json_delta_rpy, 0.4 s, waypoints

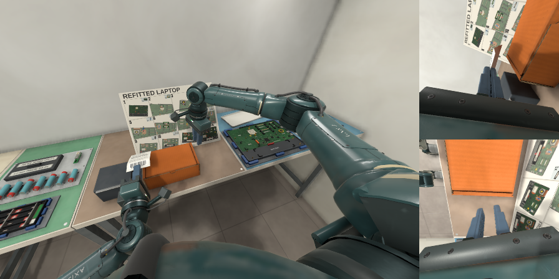R 556 -137 135, 7 5 -100, 96 28 8, 20. L 473 98 137, 100 0 0, 0 -1 -100, 0. Base. Head -20 40. Camera 109 -29 521, 72 -26 -64, -34 -94 0

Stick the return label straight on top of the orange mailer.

{"right": {"position": {"x": -1.8, "y": -0.9, "z": 0.2}, "rotation": {"roll": -3.0, "pitch": 3.5, "yaw": -14.7}}, "left": {"position": {"x": 20.1, "y": -91.0, "z": -2.0}, "rotation": {"roll": 0.0, "pitch": 0.0, "yaw": -0.5}}, "base": {"forward": 0.1, "left": -0.1, "turn_left": 0.0}}
